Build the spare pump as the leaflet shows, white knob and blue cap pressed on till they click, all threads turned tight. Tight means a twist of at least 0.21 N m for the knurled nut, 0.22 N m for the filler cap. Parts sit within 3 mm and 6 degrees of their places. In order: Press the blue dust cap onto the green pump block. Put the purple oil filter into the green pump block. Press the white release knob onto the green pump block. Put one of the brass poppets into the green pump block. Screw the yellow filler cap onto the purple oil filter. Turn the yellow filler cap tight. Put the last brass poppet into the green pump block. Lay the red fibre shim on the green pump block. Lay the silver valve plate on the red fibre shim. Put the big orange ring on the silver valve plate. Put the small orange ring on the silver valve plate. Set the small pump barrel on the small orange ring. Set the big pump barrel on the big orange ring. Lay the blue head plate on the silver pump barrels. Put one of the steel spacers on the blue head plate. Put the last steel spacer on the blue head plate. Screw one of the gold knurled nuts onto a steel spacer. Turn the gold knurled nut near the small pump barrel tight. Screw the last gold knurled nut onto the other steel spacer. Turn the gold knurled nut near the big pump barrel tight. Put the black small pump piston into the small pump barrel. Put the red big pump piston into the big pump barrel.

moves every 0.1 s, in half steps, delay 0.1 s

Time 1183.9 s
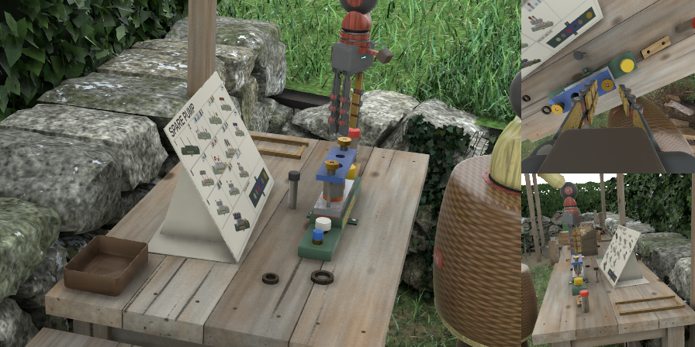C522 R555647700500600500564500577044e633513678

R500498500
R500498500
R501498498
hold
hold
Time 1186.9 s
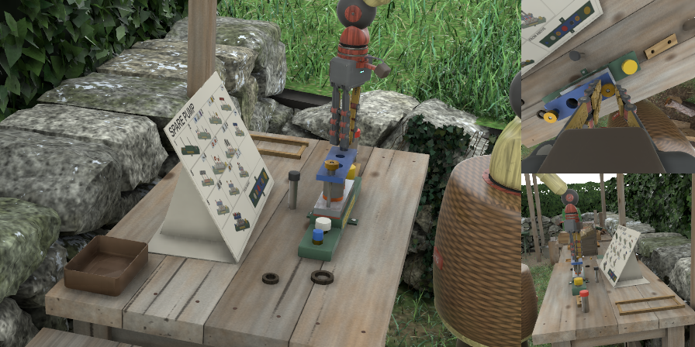C522 R554655700500600500564500577028e628515679

R503496500499584502500
R503496500500602500500
R503496500500602500500
R503498500499602502500
R503498500499602502500
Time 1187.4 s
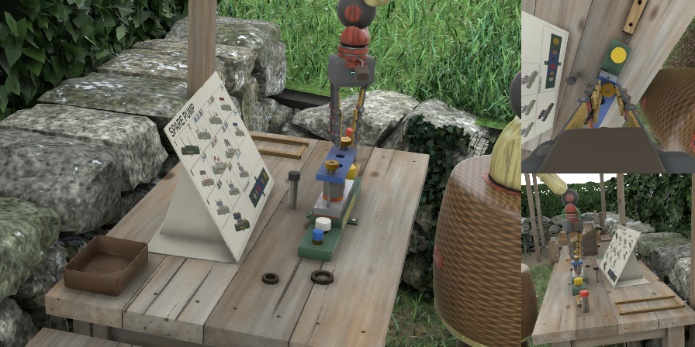C522 R554655700500600500600500502029e628515679

R504498501500604500500
R503498500500604500500
R503498500500602500500
R504498501500602500500
R503496500500604500500
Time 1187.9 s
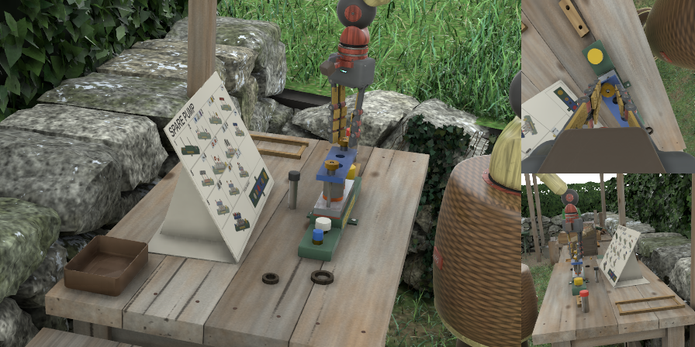C522 R554655700500600500560500420029e628515679

R504496501500596500500
R504498501500560500500
R503498500500524500500
hold
hold
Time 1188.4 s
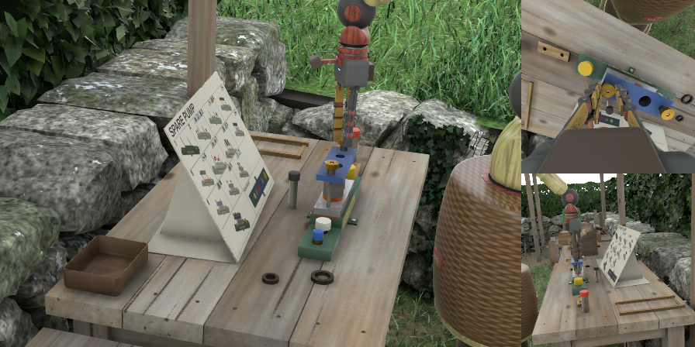C522 R554655700500600500518500402028e628515679

R504498501500500500511
hold
hold
hold
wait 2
R500496500
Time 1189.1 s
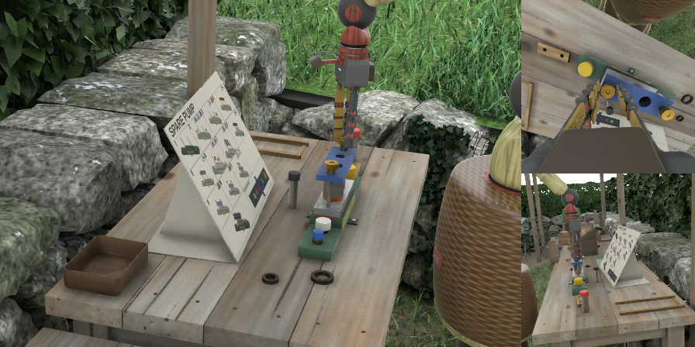C522 R555655700500600500518500402039e628515679

hold
hold
hold
R502498501500454500500
R502498501500408500500
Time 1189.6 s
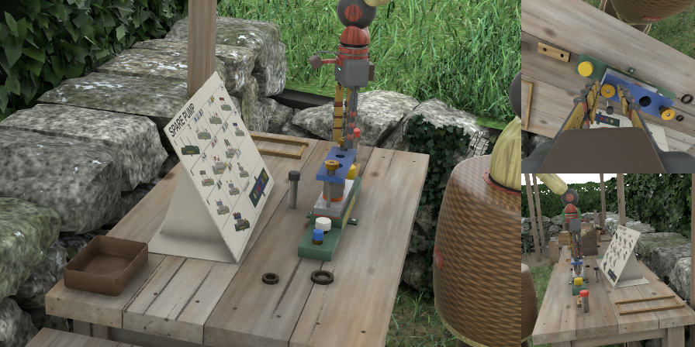C522 R554655700500600500531500405039e628515679

R503496500500392500500
R503496500500390500500
R503496500500390500500
R502498501500390500500
R502498501500390500500
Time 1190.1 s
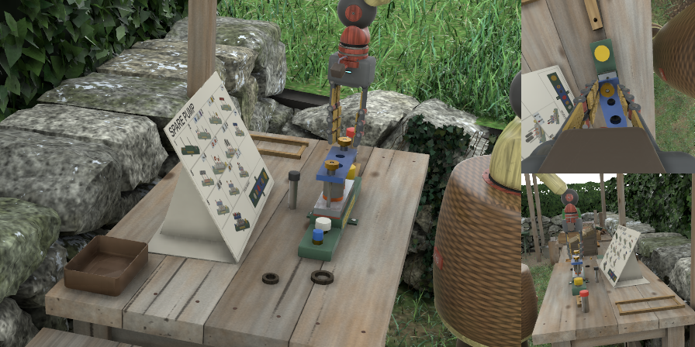C522 R554655700500600500597500477039e628515679

R502498501500398500500
R503498500500436500500
R503498500500476500500
hold
R502496501500500500481
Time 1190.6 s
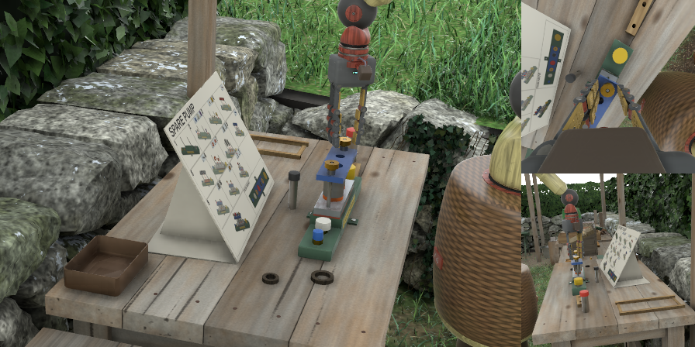C522 R554655700500600500596500527039e628515679

hold
hold
hold
hold
hold
hold
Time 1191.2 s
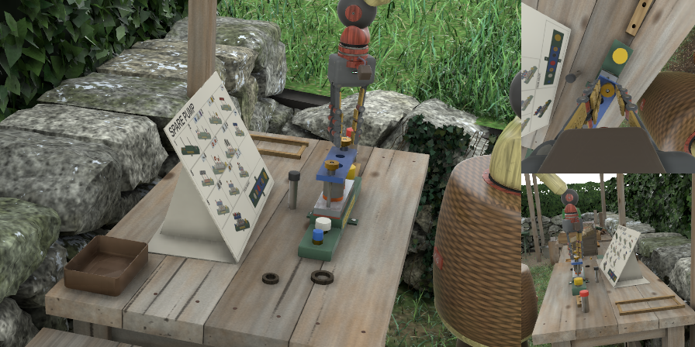C522 R554655700500600500596500527029e628515679

R503498500
hold
hold
R503498500500506500500
R503498500500538500490
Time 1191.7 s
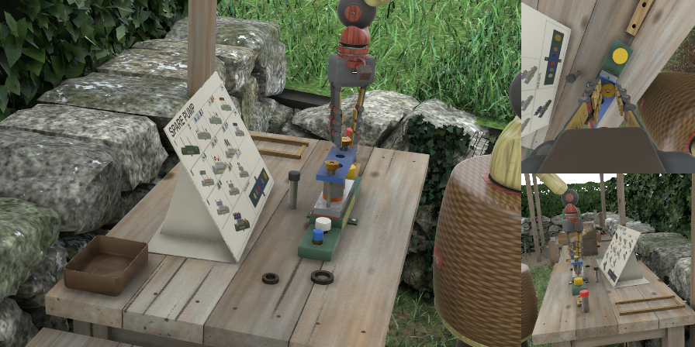C522 R554655700500600500597500526028e628515679

R503498500500576500500
R503498500500592500500
R504498501499594502500
R503498500499596502500
R503496500500596500500
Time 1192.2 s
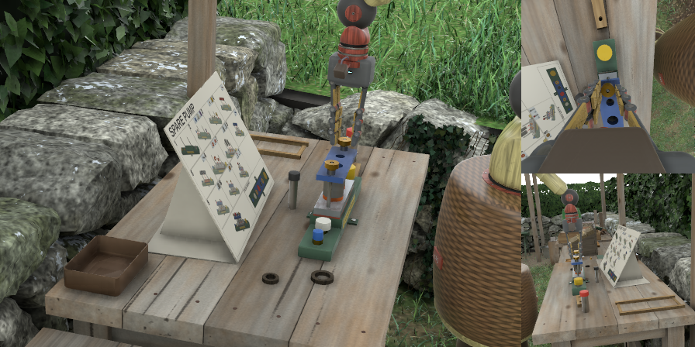C522 R554655700500600500586500450029e628515679

R504496501500596500500
R503496500500596500500
R503498500500594500500
R504498501500588500500
R503498500500556500500
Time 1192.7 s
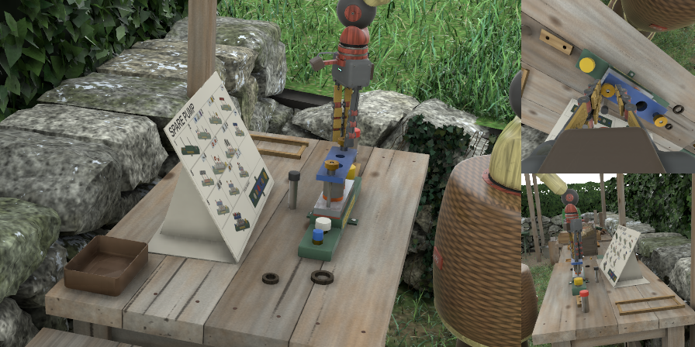C522 R554655700500600500519500402029e628515679

R503498500500522500500
R504498501
hold
R504498501500502500511
hold
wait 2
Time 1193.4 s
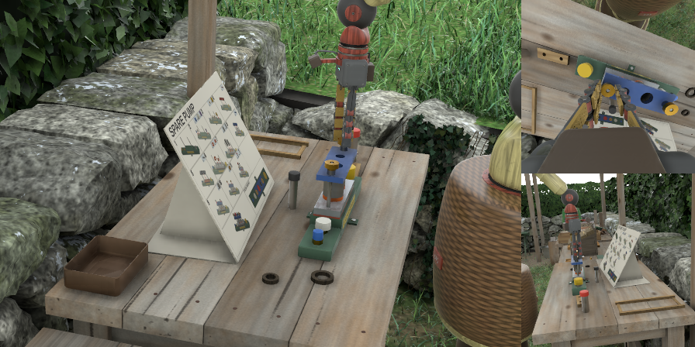C522 R554655700500600500510500401028e629515679

hold
hold
R500496500
hold
hold
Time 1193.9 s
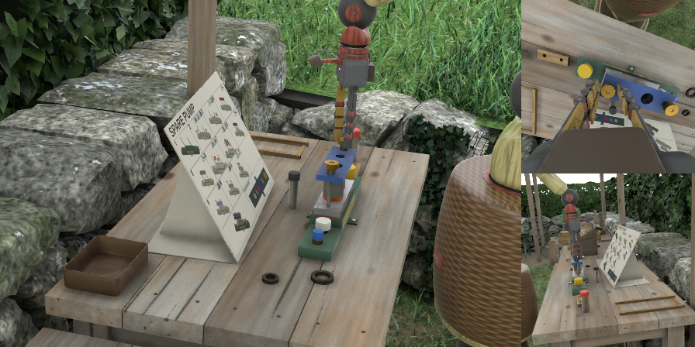C522 R554655700500600500509500400039e628515679

hold
R502472501
R498446499500500500507
R485432496500494500500
R469438491500488500500
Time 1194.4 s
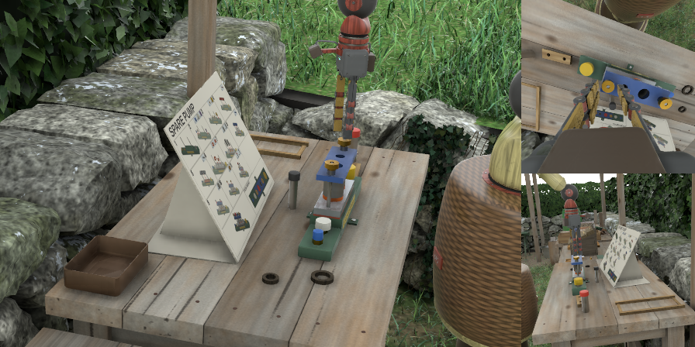C522 R553646700500600500511500401039e633513678

R449458487500484500500
R436482484500482500500
R437514486500482500500
R446540487500482500500
R453564488499484502500
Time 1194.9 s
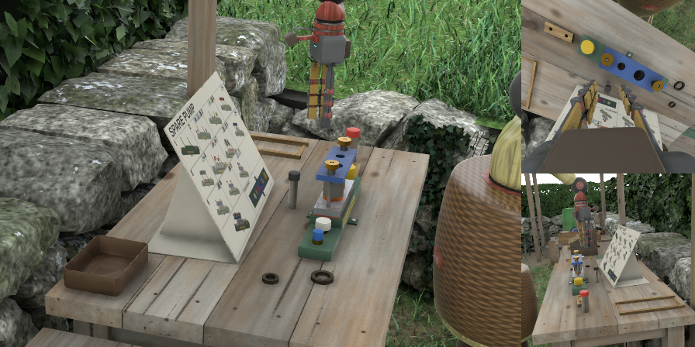C522 R537645696501600500527500404046e621515679

R458578489499484502500
R466582491499488502500
R475576493500492503500
R490562497
R501544498
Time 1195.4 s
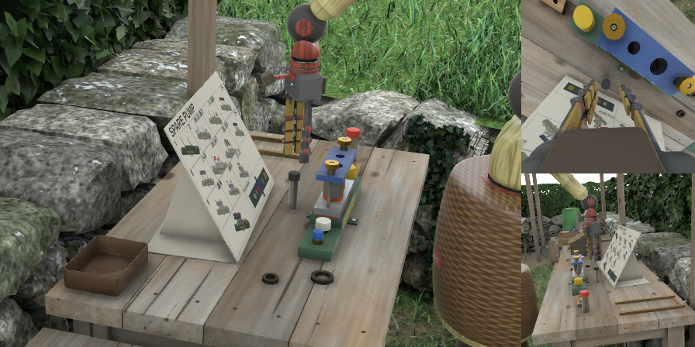C522 R528665694501600500536500407046e603523681

R506524499
hold
hold
R496506505
R494516508
